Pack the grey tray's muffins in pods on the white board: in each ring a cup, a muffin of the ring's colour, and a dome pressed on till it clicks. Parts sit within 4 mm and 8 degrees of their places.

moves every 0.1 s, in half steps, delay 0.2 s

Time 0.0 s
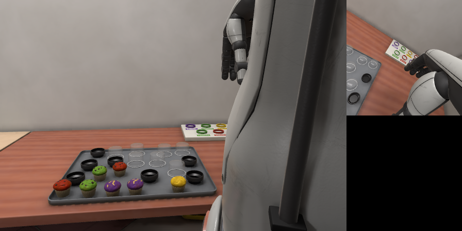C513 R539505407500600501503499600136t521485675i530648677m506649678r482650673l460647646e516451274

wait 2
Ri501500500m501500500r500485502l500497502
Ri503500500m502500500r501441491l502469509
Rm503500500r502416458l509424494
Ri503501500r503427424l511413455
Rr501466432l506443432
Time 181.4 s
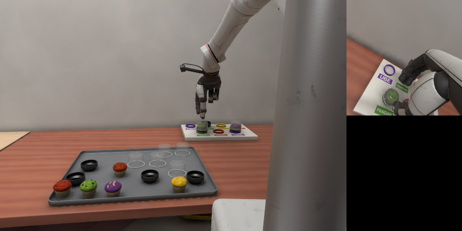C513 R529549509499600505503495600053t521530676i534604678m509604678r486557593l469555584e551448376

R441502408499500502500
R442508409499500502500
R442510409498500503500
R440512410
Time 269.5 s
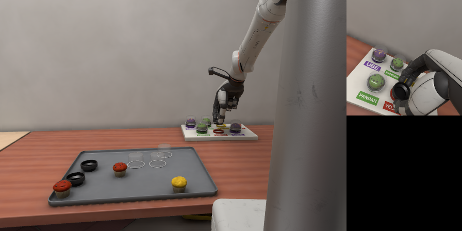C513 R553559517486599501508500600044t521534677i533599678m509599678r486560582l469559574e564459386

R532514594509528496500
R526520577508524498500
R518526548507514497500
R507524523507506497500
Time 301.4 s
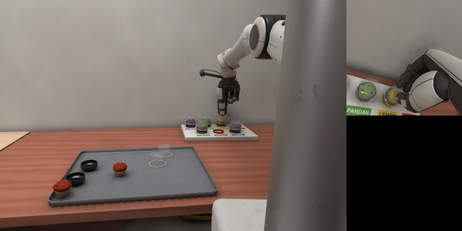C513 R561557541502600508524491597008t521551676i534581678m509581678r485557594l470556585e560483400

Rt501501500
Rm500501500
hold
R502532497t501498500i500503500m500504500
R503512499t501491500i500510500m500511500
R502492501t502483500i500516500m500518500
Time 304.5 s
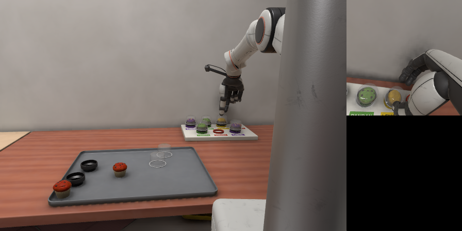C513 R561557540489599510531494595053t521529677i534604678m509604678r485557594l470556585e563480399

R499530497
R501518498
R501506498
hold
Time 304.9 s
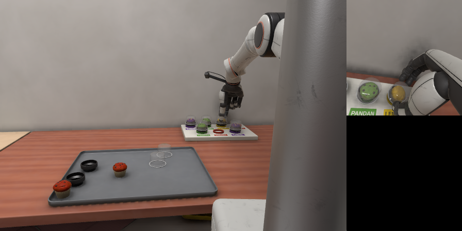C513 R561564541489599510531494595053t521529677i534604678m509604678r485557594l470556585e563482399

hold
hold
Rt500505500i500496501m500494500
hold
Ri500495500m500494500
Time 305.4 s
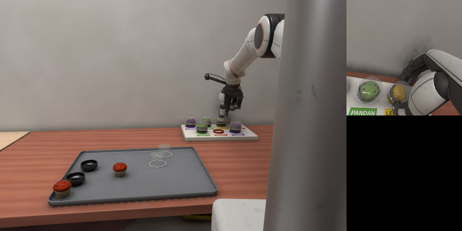C513 R561564541489599510531494595052t521530677i534603678m509603678r485557594l470556585e563482399

Rt500501500i500498500m500499500
Rt500505499i500496499m500498499r500500499l500500499
Rt500506499m500498499r500500496l500500496
R502494497t500507499i499496499m500497499l501500496
R502488497r500500496l501501496
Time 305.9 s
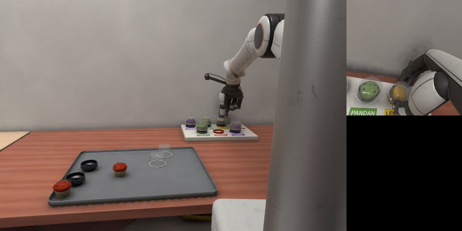C513 R561564541489599510531494595046t521532677i534600678m509599678r486557591l469556582e563482399

R501486498r500500496l501501496
Rt501506499r500501496
Rr500501497l500501497
hold
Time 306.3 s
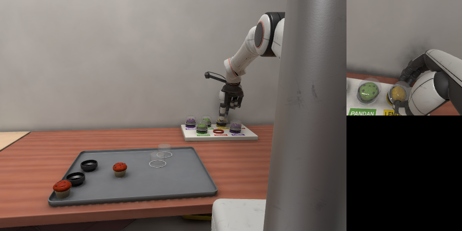C513 R561562541489599510531493595045t521532677i533600678m509598678r486557587l470557578e563481399

Rr500502498l500501498
R501494498
R501488498
R502488497
R502494497
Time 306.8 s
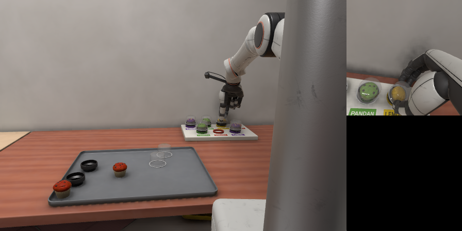C513 R561562541489599510531494595045t521532677i533600678m509598678r486559584l469558576e563481399

R501504498
R501510498
R499510497
R499508497
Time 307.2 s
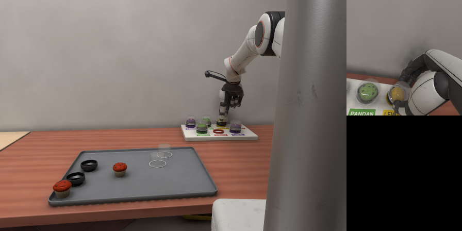C513 R561562541489599510531494595045t521532677i534600678m509598678r486559584l469558576e563481399

R499506497
hold
hold
hold
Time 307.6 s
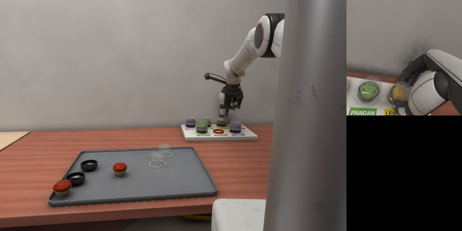C513 R561564541489599510531494595045t521532677i533600678m509598678r486559584l469558576e563482399

Rt500503500i500498500m500499500
Rt499500500i500499500m500499500
Rt500499500i500501500m500501500
Rt500498500i500502500m500502500
Rt500498500i500503500m500503500
Rt500497500i500503500m500503500
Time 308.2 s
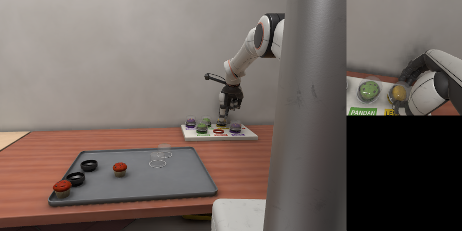C513 R561564541489599510531494595048t521531677i534601678m509600678r486559584l469558576e563482399

Rt500498500m500503500r500499503l500499502
Rr500500504
Rt501501500r500500505l500499502
Rr500501504l500500502
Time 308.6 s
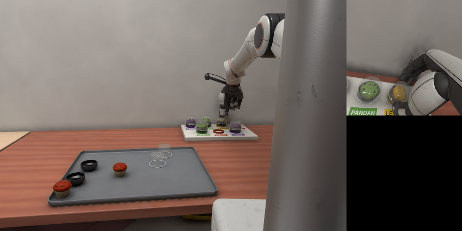C513 R561564541489599510531494595054t521528677i534604678m509603678r486558587l469557577e563482399

R501488498r500500503l500500502
R499472497r500500503l501500502
R498458496l501500502
R498454496r500499502l500500502
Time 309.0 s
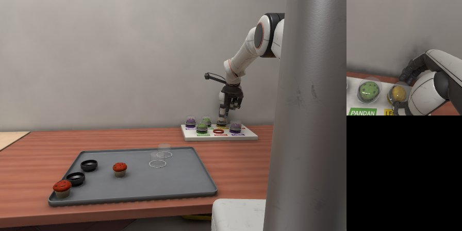C513 R561561541489599510531493595053t522529677i534604678m509603678r486559591l469557580e563481399

R499466497l500500502
R499482497r500499501l500500502
Rr500499501
Rl501499501
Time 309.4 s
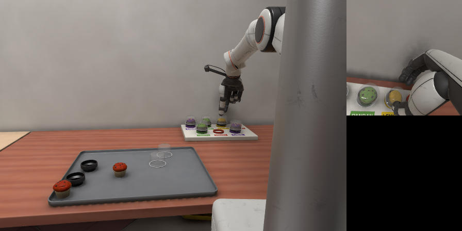C513 R561555540489599510531493595053t522529677i534604678m509603678r486558593l469557582e563478398

Rl501499501
R501498498t500507500i500493500m500494500l501499502
Rt500513500i500487500m500488500
R501498498499498497500t500513500i500486500m500487500
Rt500512499i500486499m500487499
R498498499500498496500t500512499i500493499m500488499
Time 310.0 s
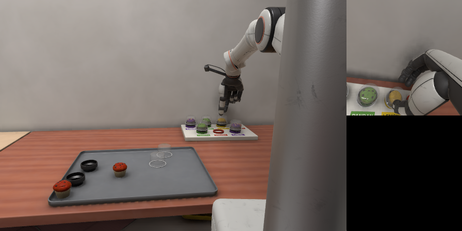C513 R561555540489599510530494595036t522538677i534595679m509595678r486557594l470556585e562479398

R500498500500498496500i500494500m500494500
R500496500499498495500t500503500i500495500m500496500
R500496500500498493500i500499500m501500500
R498496499500496493500t500504499i499498499m500496499r500500499l500500499
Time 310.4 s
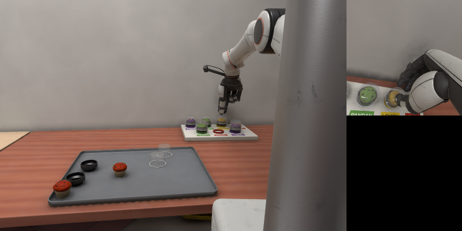C513 R561555541492599510529493596011t522551676i534585678m509583678r486557594l470556585e562480399

R499500497500496493500t500501500i500499500m500499500r499500500l500499500
R500500500500498493500t500503499m499498499r500500499l500500499
R500498500499498495500t500508498i499495499m500497499r500501497l500501497
R500498500499498495500t499500500i500499500m500499500r500501500l501500500
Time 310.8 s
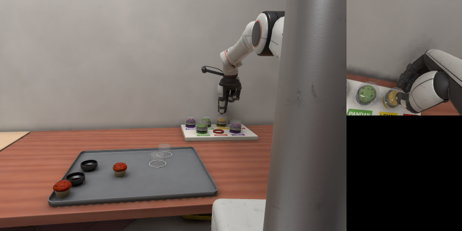C513 R560555541497600509526492596007t522552676i534582678m509581677r486557594l470555585e561481399

R501498498499498495500t500503499i499498499m500498499r500500499l501500499
Rt500495502i501502501m500503501r500500502l500499502
R501498498501498498500l500500501
R499500497
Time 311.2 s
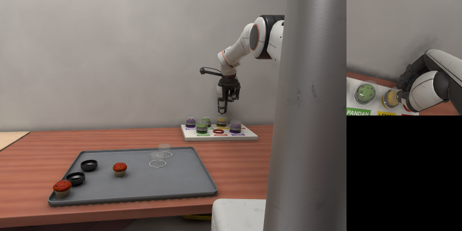C513 R561555541501600508524492597002t522555675i533579677m509579677r486557592l470556583e560483400

R499502497
R501502498
R501504498
R501504498
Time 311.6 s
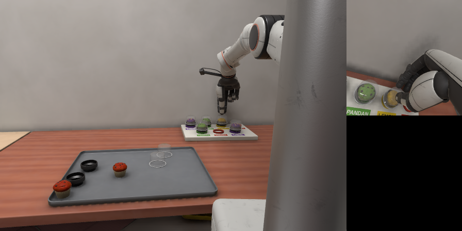C513 R560555541502600508524492597008t521552677i534581678m509581678r486557594l470556584e560483400

R500508496
R500514496
R500520496
R501528494
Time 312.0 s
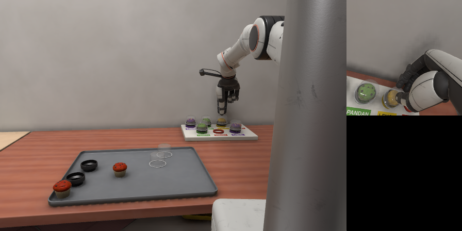C513 R560556541502600508524491597007t522553677i534581678m509581678r486557594l470556584e560483400

R501536494
R503542495t499497501
R504548493
R503550495t499496501
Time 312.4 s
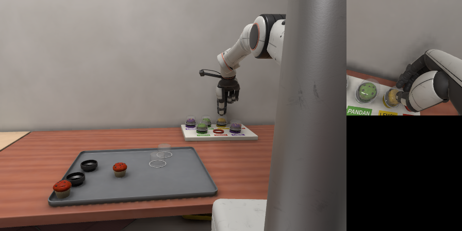C513 R560557541501600509523491597005t522554676i534581678m509581678r486557594l470556584e560482400

Rt499494501
Rt499493502
Rt499492502
Rt499491503
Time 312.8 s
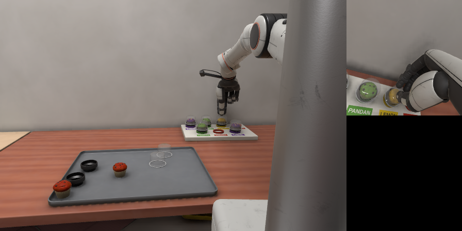C513 R560557541501600509523491597004t521556675i534581678m509581678r486557594l470556584e560482400

Rt499490503
hold
Rt499488504i500502500m500501501
R504530498t499480504i500507500m500507501
R504502500t499472503i500513500m500512500
R503490502t499464502i500516500m500516500
R502486501t499471499i500516500m500516500
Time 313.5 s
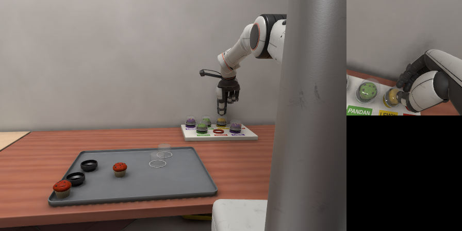C513 R560556541501600508524492597015t522549677i534585678m509585678r486557594l470556584e560483400

R501482498t500481498m500511500
Rt501504499
Rt501513500
R501498498501502503500t501515500
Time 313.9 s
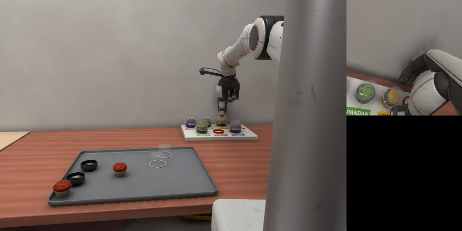C513 R561555541502600508524492597068t521513677i534602678m509603678r486557594l470556584e560482400

R502498497501502505500
R503498495501502505500
R503498495500504507500
R502498497500504507500
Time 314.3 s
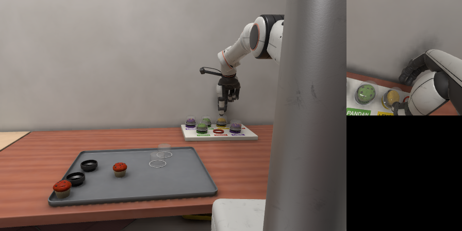C513 R561555541499600508525492597053t522529677i534603678m509604678r486557594l470556584e561481399

R502498497500502507500
R503498495502502508500
R503498495503504507500
R502498497501504505500
